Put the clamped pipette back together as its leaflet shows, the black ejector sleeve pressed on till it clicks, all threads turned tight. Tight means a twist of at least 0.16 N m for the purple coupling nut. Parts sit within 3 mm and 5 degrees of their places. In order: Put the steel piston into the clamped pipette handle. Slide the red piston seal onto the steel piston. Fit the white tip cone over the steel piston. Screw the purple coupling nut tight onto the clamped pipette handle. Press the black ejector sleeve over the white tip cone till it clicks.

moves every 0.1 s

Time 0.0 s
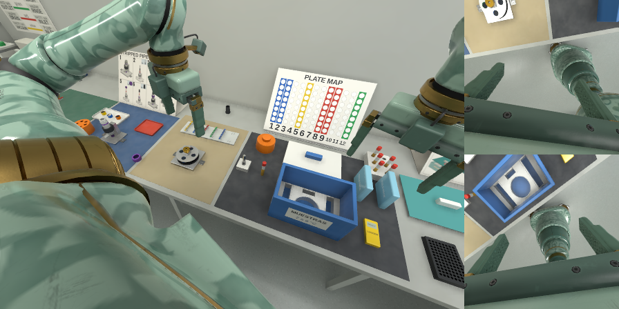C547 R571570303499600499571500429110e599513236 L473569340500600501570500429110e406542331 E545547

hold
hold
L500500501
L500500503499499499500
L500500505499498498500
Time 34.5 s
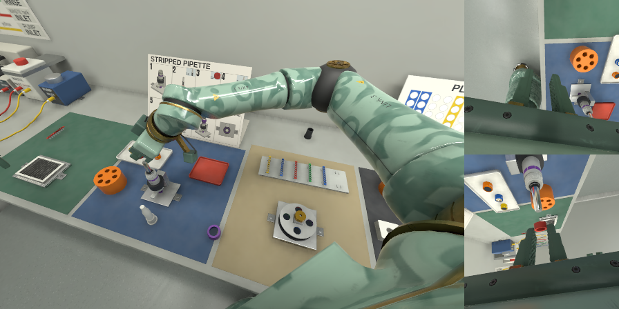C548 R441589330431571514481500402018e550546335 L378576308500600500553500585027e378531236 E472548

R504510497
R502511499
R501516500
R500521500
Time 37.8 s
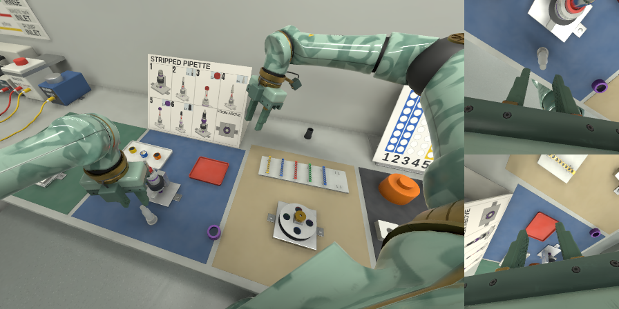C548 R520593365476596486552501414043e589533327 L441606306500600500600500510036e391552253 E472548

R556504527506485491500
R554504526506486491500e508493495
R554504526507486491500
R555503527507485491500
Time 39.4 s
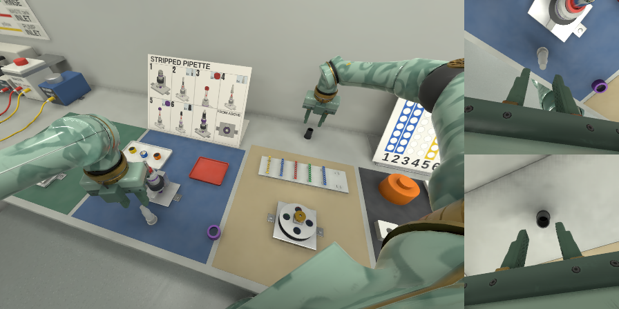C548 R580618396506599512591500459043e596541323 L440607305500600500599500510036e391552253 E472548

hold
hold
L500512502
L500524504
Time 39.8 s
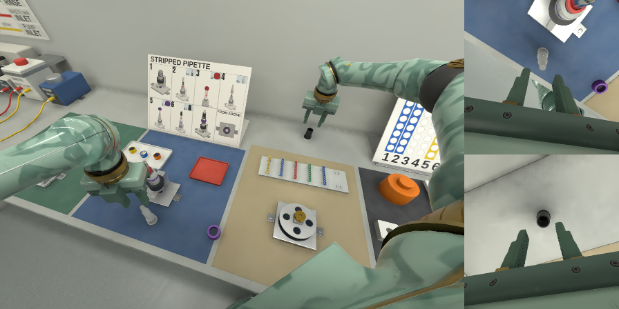C548 R580618396506599513591500459043e597541323 L440608306500600500599500510036e392554253 E472548

L500533503500501500500
L501535501
L501532500
L500525500
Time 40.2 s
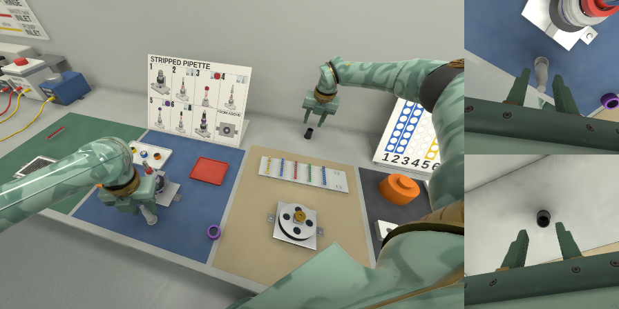C548 R580618396506599513591500459043e597541323 L440623307500600499600500509036e394563253 E472548

L500513499
L500504499
hold
L500499500501500500478
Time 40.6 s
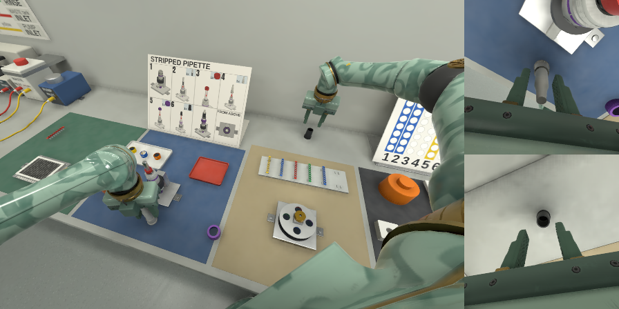C548 R580618396506599513591500459043e597541323 L440626307500600500600500509036e395565252 E472548

hold
hold
hold
hold
L500500499500500500493
L500500499500500500504
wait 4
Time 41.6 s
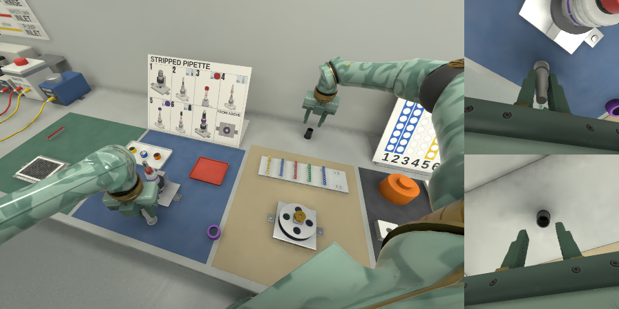C548 R580618396506599513591500459043e597541323 L440626307500600500600500509018e394565252 E472548

L500488500
L500474500
L500460500
L500452500
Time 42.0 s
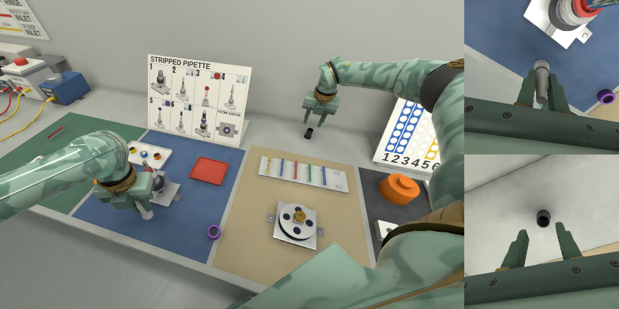C548 R580618396506599513591500459043e597541323 L440614307500600501600500509018e393559253 E472548

L500447500e496467505
L500446501e497466505
L500447505e501464507
L500449512e506464509
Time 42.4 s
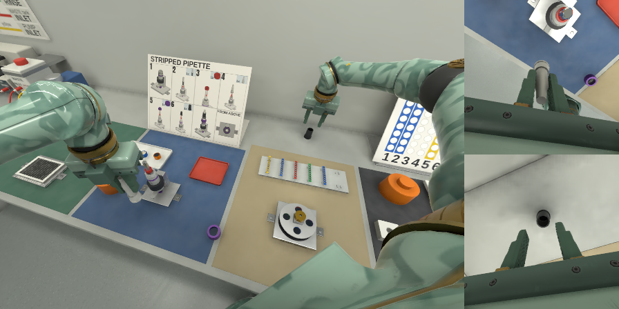C548 R580618396506599513591500459043e597541323 L441591309500600501600500509018e392544255 E472548

L501454523e514468514
L501462532e521475519
L502478541e527488522
L502494544e531500524
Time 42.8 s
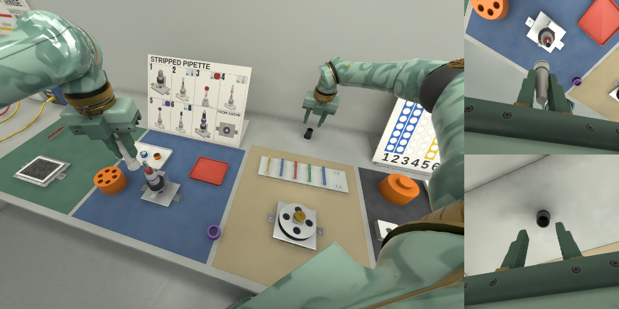C548 R580618396506599513591500459043e596541323 L441578323500600500600500509018e400534263 E472548

L501508532
L500515517
L499511506501500501500
hold
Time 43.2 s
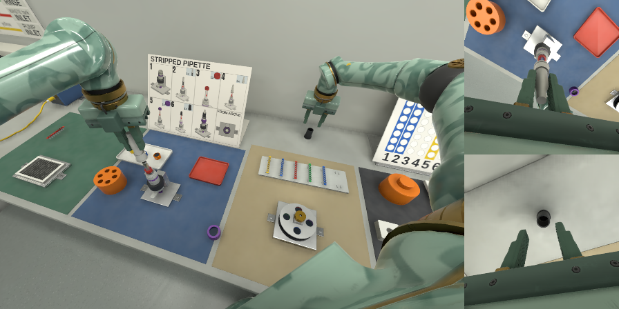C548 R580618396506599513591500459043e597540323 L441582330500600500600500509018e407537267 E472548

L501501499
hold
hold
L501503499
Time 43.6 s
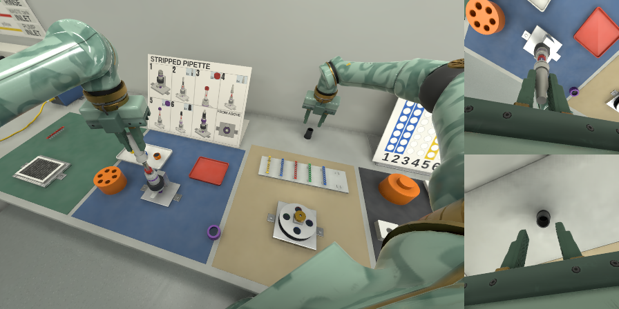C548 R580618396506599513591500459043e597540323 L441582330500600500600500509018e407537267 E472548

L502507499
L501510499
L500512499
L500514499
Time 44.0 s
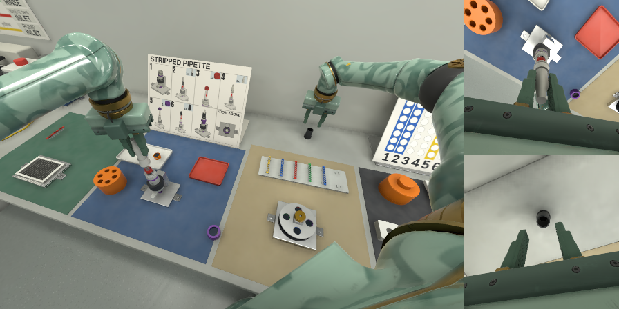C548 R580618396506599513591500459043e597541323 L442587330499600500600501509018e407539267 E472548

L500515500
L500516500
L500517499
L501515499
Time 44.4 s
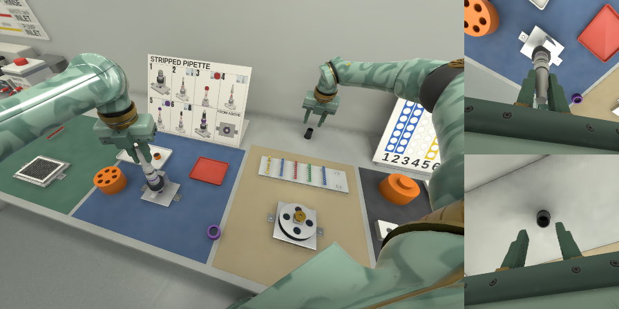C548 R580618396506599513591500459043e597540323 L442594330499600500600501509018e407544267 E472548

L500513499
hold
L500502499
hold
hold
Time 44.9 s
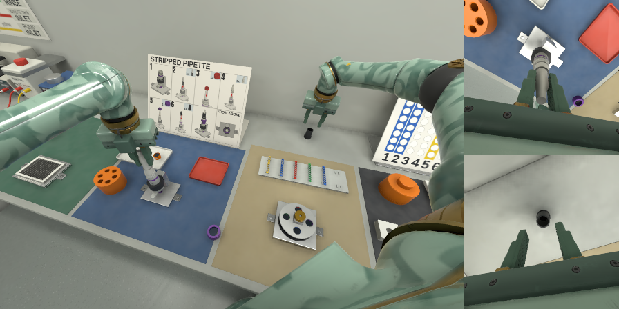C548 R580618396506599513591500459043e597541323 L442597330499600500600500509018e407546267 E472548

L500501499500500500515
hold
hold
hold
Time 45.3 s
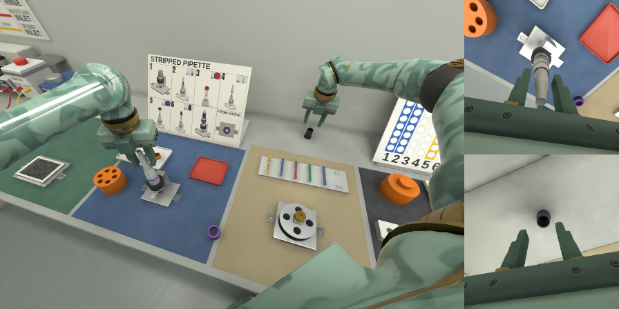C548 R580618396506599513591500459043e597540323 L442597330499600500600500509033e407546267 E472548

L500493500
L500482500
L502469498
L505458496500500500503
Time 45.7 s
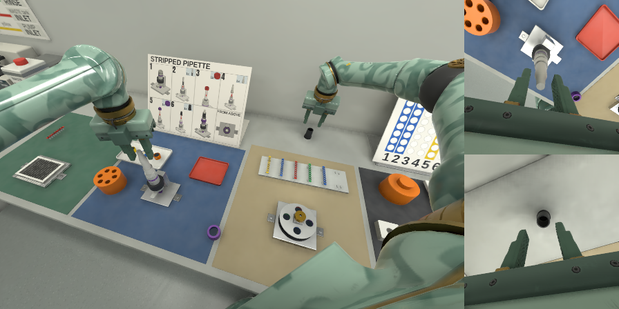C548 R580618396506599513591500459043e597540323 L442588329500600501600500509033e406542267 E472548

L515461489500500500508
L529476479
L538494471499500500506e501493500
L541505468e504500502
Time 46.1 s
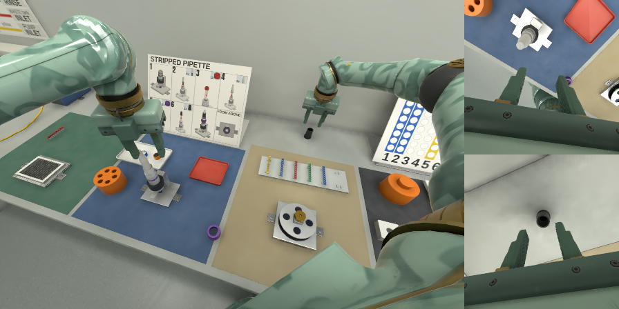C548 R580618396506599513591500459043e597540323 L455580320499600500600501509047e407533267 E472548

L540514469500500499506
L540519470
L540522470
L540522470
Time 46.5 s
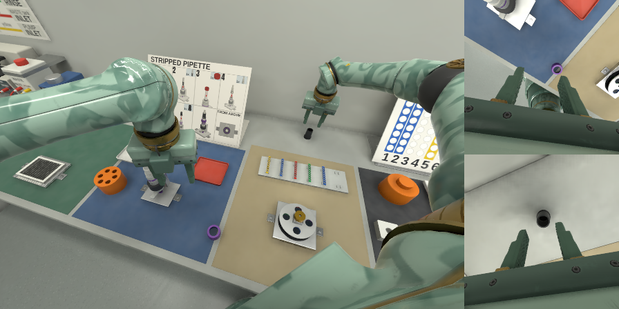C548 R580618396506599513591500459043e596541323 L472589308500600501600500509053e410536269 E472548

L538524471e516513509
L536527472e518518509
L530534477499500500503e517523507
L520541485e512530503
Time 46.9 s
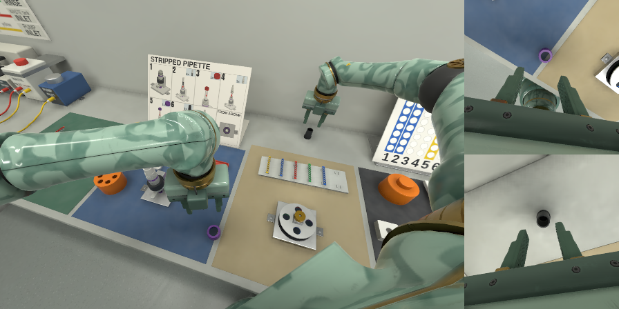C548 R580618396506599513591500459043e596541323 L485602298499600500600501509057e417543273 E472548

L511547491500500499500
L504549496
L501542499
L500531499
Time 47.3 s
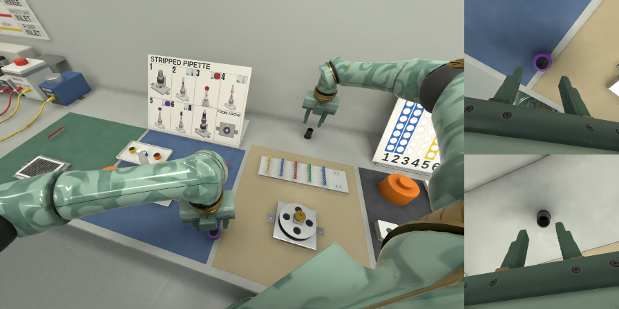C548 R580618396506599513591500459043e597541323 L487621296500600500600500510056e420557272 E472548

L500519499
hold
hold
L500499500
hold
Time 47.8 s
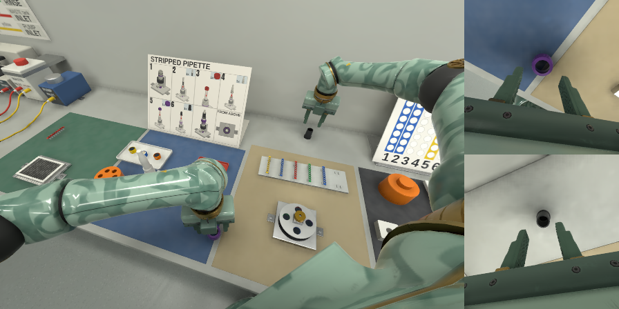C548 R580618396506599513591500459043e596541323 L487624296500600500600500509056e420560271 E472548

L500505500
L500514502
L500519502e504517496
L501519502
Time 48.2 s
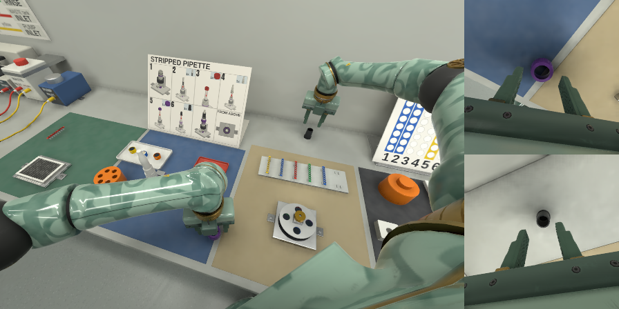C548 R580618396506599513591500459043e596541323 L487629297500600500600500510056e421564270 E472548

L501514500
L500506500
hold
hold
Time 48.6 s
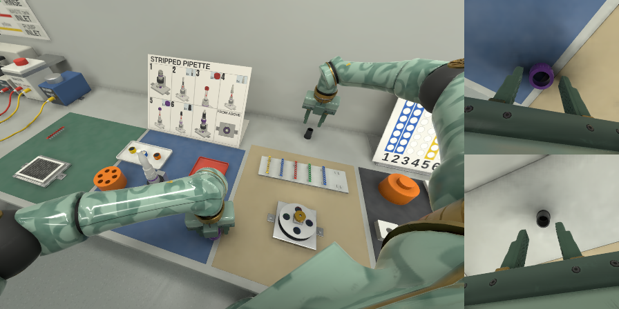C548 R580618396506599513591500459043e597541323 L487633298500600500600500510056e422567269 E472548

L500500499500500500474
hold
hold
hold
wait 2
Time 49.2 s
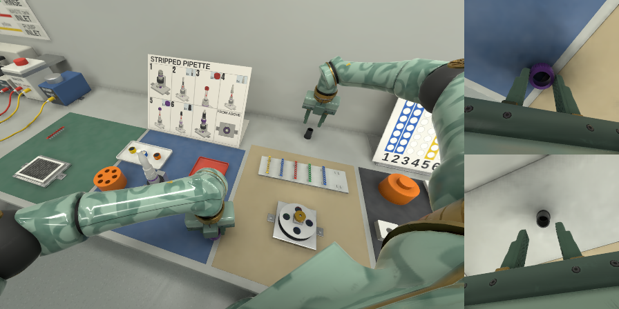C548 R580618396506599513591500459043e597541323 L487633297500600500600500510037e422567269 E472548

L500488500500498500490
L500475500500496500500
L500463500500494500500
L500455499500493500500
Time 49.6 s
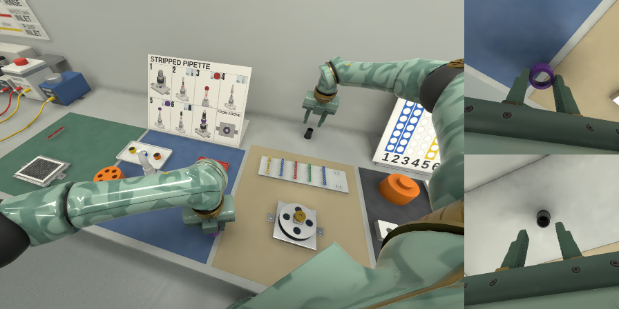C548 R580618396506599513591500459043e597541323 L487624297500600500599500515037e421560271 E472548

L499450500500492500500
L498449501499491501500e497461506
L494449504499490501500e496462503
L488453508500489500500
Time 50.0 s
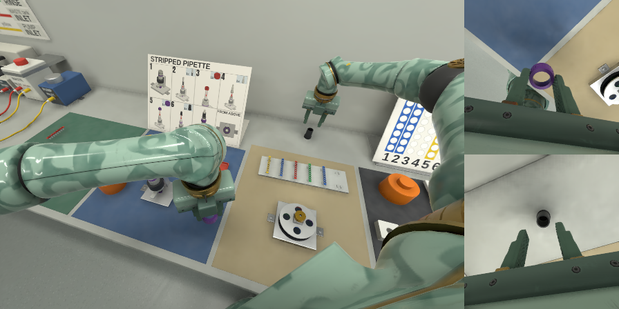C548 R580618396506599513591500459043e597540323 L486603298500600500596500527037e419544273 E472548

L477462516500488500500
L467472523499486500500
L462479527499485500500
L460481528500486500500
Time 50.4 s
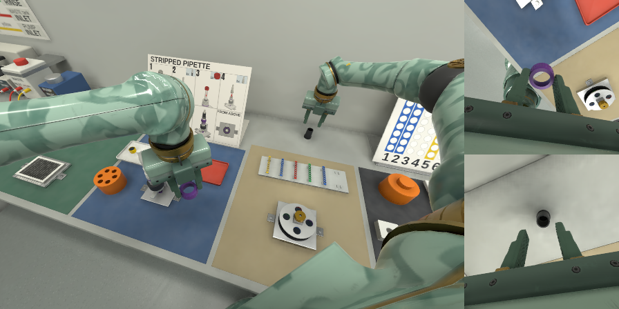C548 R580618396506599513591500459043e597541323 L474589307501600499589500546037e412533270 E472548

L459482528501486501500e485493491
L459482528501485501500e489493493
L460483528500485501500
L460483528500486501500
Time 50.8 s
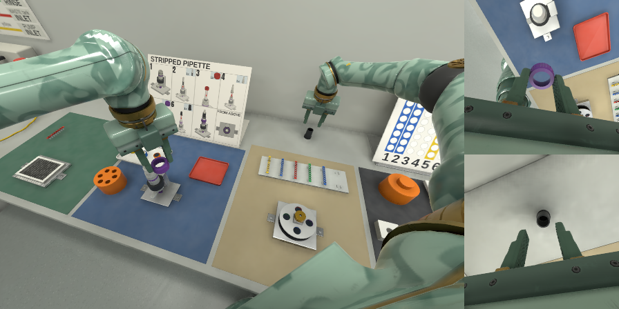C548 R580618396506599513591500459043e597540323 L457581319500600500577500564037e407529267 E472548

L462483527500486500500
L465485525501487500500
L476496517501491501500
L487506509501496501500
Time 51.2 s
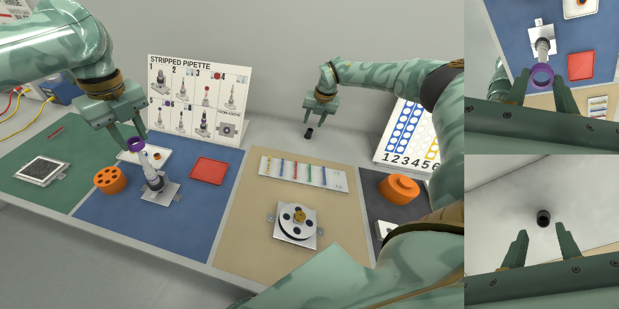C548 R580618396506599513591500459043e597540323 L443576329501600500564500576037e407527266 E472548

L496508503
hold
L500500499500500500500
L500499499
hold
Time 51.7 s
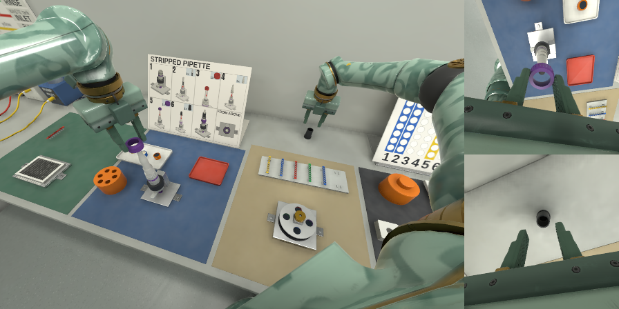C548 R580618396506599513591500459043e597541323 L441578330500600500564500577037e407528267 E472548

L502502499
L503506499
L502508499
L500509500
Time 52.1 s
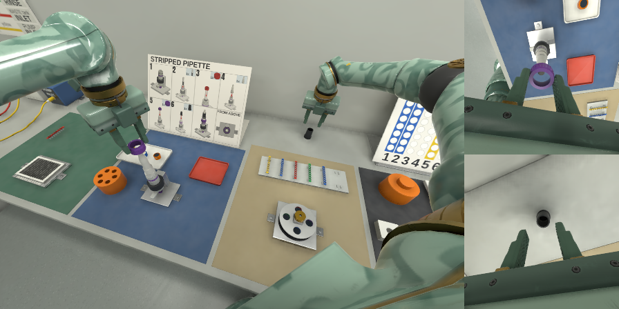C548 R580618396506599513591500459043e597541323 L442581330500600500564500577037e407529267 E472548

L500515499502500502500
L501523499503500504500
L501529499504500505500
L501531499505500505500
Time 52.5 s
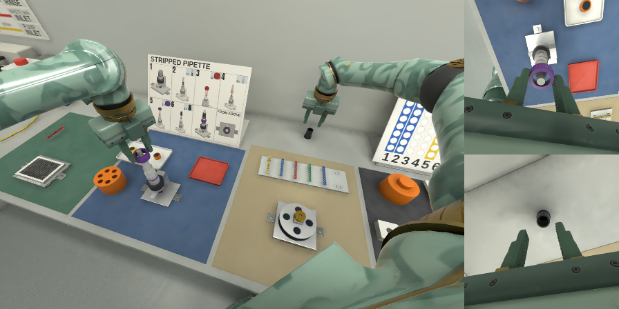C548 R580618396506599513591500459043e597541323 L442590330495600504564500577037e406534267 E472548

L500529499505500505500
L500523499504500504500
L500512499
L500503499
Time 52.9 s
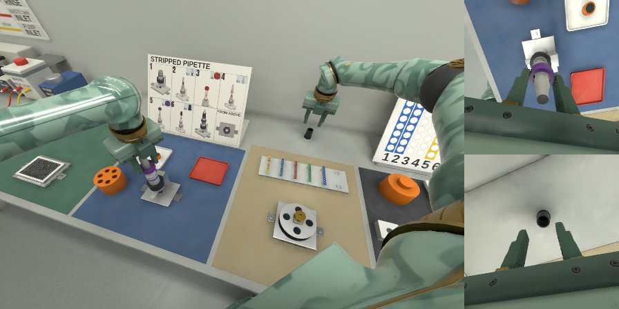C548 R580618396506599513591500459043e597540323 L442600330489599509564500577037e406539267 E472548

hold
hold
L500502500
L499505500
L498504500
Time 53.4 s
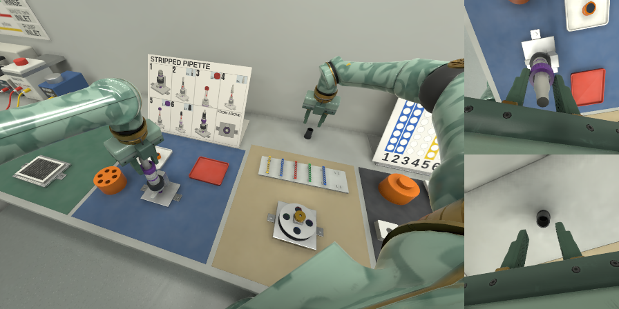C548 R580618396506599513591500459043e597541323 L442601330490599509564500577037e406540267 E472548

L498502500
L499501500498500497500
L500501500495500494500
L500502500494500493500
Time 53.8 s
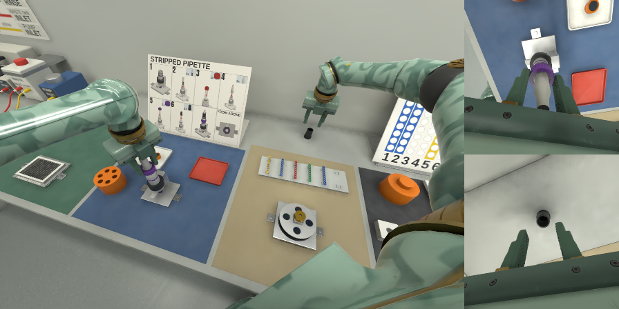C548 R580618396506599513591500459043e597541323 L441602330494600505564500577037e406541267 E472548

L501502499495500493500
L501500499497500496500
hold
hold
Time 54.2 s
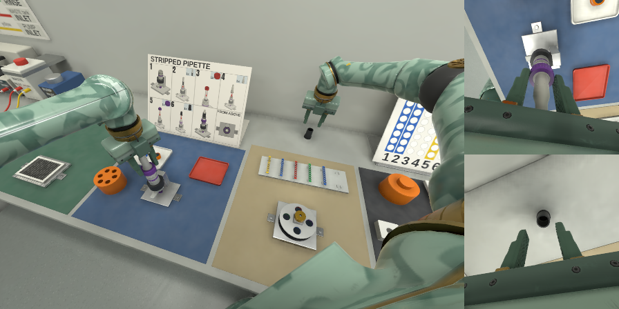C548 R580618396506599513591500459043e597541323 L442602330500600500564500577037e406542267 E472548

L500500499
L500501499
L500506499
L500510499500503500500
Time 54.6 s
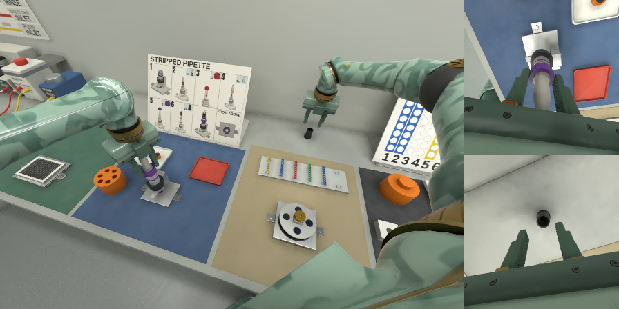C548 R580618396506599513591500459043e597540323 L441604330500600500564500577037e406543267 E472548

L500507499500523500500
L500502500500544500500
L500502499500554500500
L500502499500556499500
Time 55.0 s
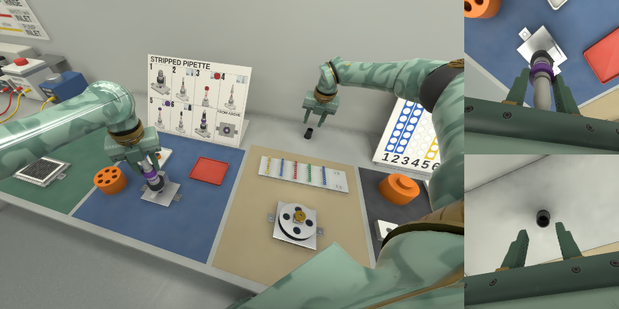C548 R580618396506599513591500459043e597541323 L441605330500600501597500525037e406547267 E472548

L500502499499557499500
L500502499500556499500
L500501499500557499500e502517498
L500501499500557499500
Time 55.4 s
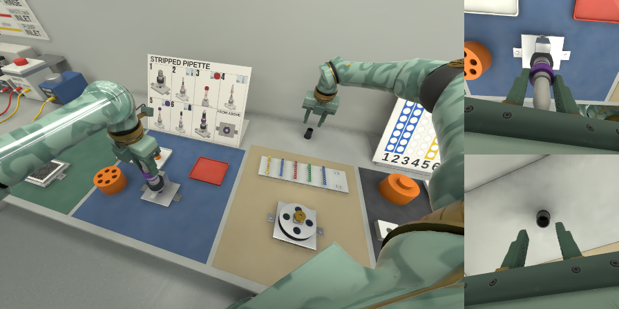C548 R580618396506599513591500459043e597540323 L441605330500600500584500446037e407552266 E472548

L500501499500557499500
L500501499500556499500
L500501499499557500500
L499501499499557500500
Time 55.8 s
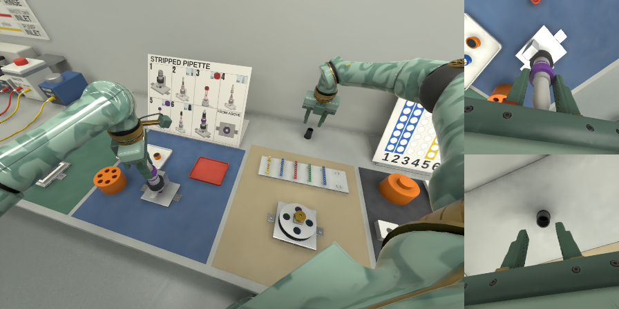C548 R580618396506599513591500459043e597540323 L441605330499600500518500402037e408557266 E472548

L499501500500557499500
L499501500500556499500
L499501500500557500500
L499501500500557500500
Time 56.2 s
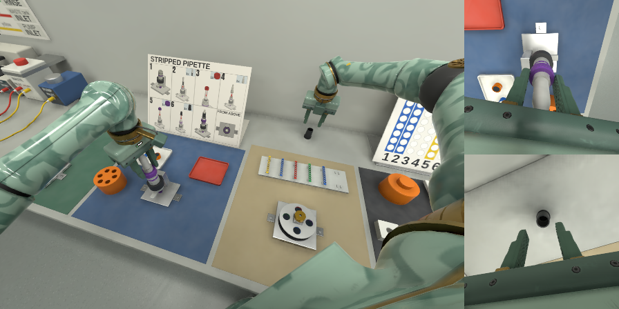C548 R580618396506599513591500459043e597540323 L441605330500600500440500420037e410561266 E472548

L499501500500557500500
L499501500500557500500e508512499
L499501500500557500500
L499501500501557500500
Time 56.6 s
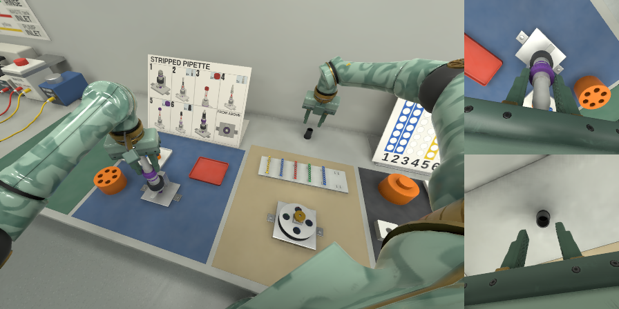C548 R580618396506599513591500459043e596541323 L441605330500600499401500489037e413566266 E472548

L500500500501557500500
L500500501500557500500
L500500501500558499500
L500500501501553499500e508512499
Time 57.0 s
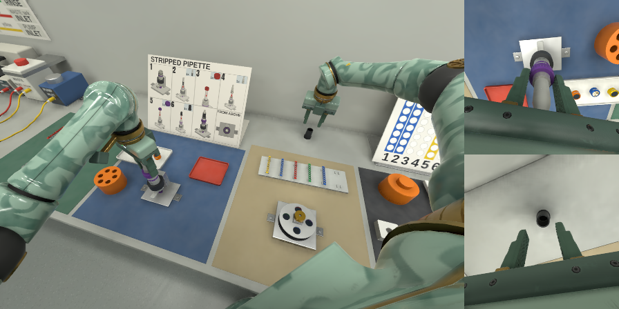C548 R580618396506599513591500459043e596541324 L441605330499600500424500565037e415569266 E472548

L500500501501534499500
L500500501500513500500
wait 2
L500500501500500499510
L500500501500500499509
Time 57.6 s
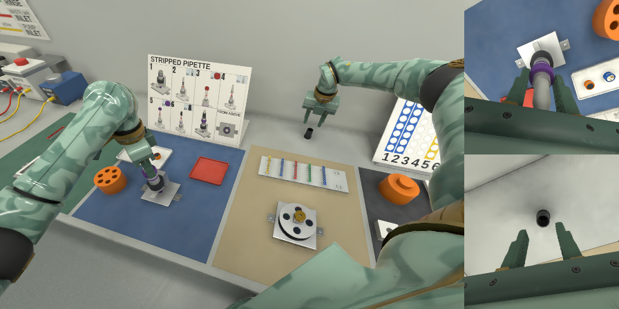C548 R580618396506599513591500459043e597541323 L441605330500600500439500579037e417571265 E472548

hold
hold
hold
L500500500
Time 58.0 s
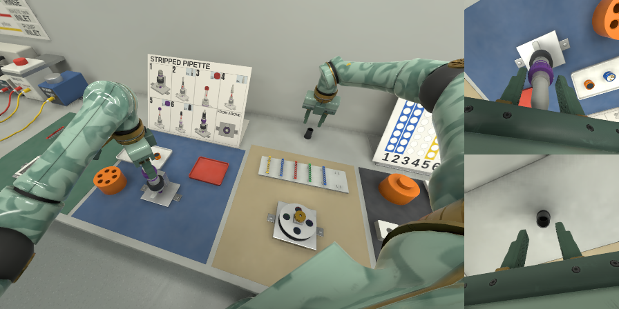C548 R580618396506599513591500459043e597540323 L441605330500600500439500579046e417571265 E472548

L500499499501497500500
L500499499501478500500
L500500499500458500500
L500500499499447500500
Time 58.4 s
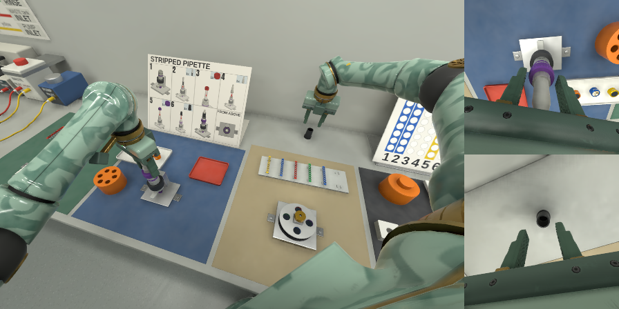C548 R580618396506599513591500459043e597540323 L441605330500600500412500548046e415570265 E472548

L500499499500445500500
L500499500500446501500
L499499500500445500500e496493501
L500500499500445500500
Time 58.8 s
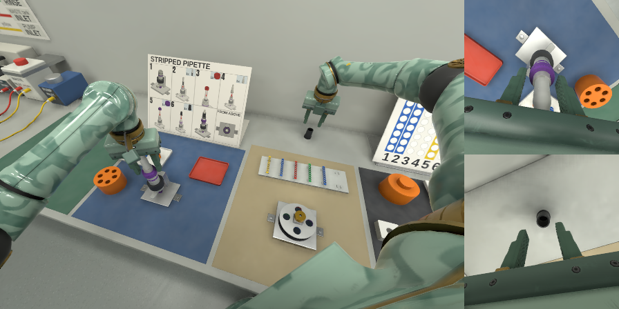C548 R580618396506599513591500459043e597541323 L441605330500600500405500470046e413566265 E472548

L500500499500445500500
L500499499500445500500
L500499499500445500500
L500500499500445500500
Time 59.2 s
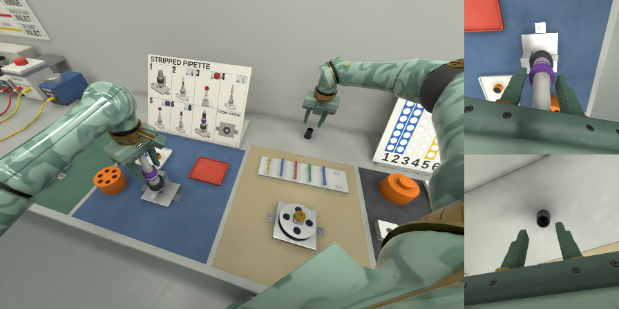C548 R580618396506599513591500459043e597541323 L441605330500600500455500411046e410562265 E472548

L500500500500445500500
L500500500499445500500
L500500499499445500500
L500500499500445501500
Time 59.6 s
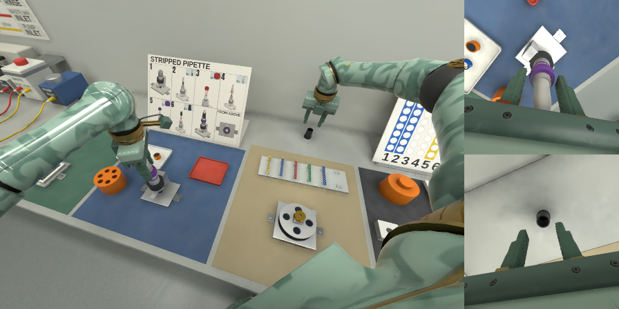C548 R580618396506599513591500459043e596541323 L441605330500600500534500406046e409557266 E472548

L500500499500445501500e498493500
L500500499500446500500
L500500500500445500500
L500500500500446500500
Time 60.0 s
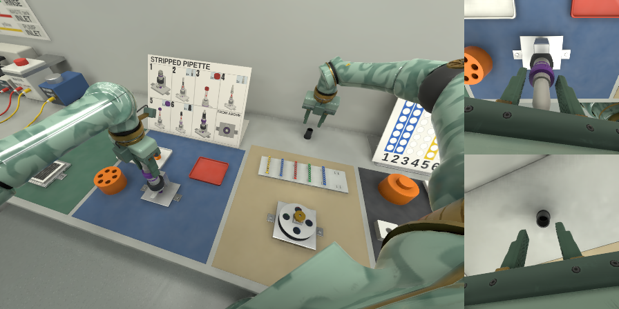C548 R580618396506599513591500459043e596541323 L441606330500600500591500459046e408554266 E472548

L500500499500445500500
L500500499500445500500
L499500499500446500500
L499500500500446500500
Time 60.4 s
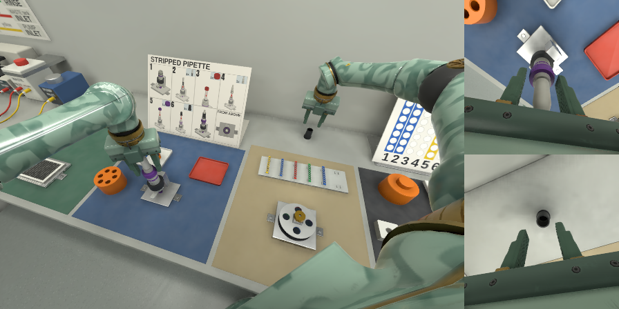C548 R580618396506599513591500459043e596541323 L441606330500600500593500537046e407549267 E472548

L500500500500445500500
L500500499500445500500
L500500499500449500500
L500500499500468500500
